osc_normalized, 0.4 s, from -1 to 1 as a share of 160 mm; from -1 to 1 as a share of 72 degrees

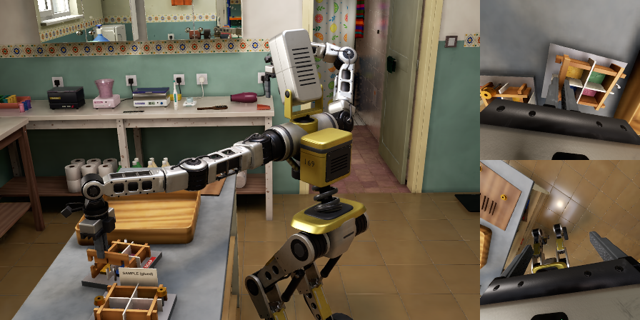R 356 -190 364, 0 0 -100, 0 -100 0, 110. L 101 794 100, 0 0 -100, 54 -84 0, 8. Base. Camera -1089 1286 831, 71 -61 -35, -66 -75 -3

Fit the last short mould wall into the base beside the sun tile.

[0.000, 0.000, 0.000, 0.000, 0.000, 0.000, -1.00, -0.003, 0.003, -0.133, 0.000, 0.000, -0.007, 0.89, 0.000, 0.000, 0.000]
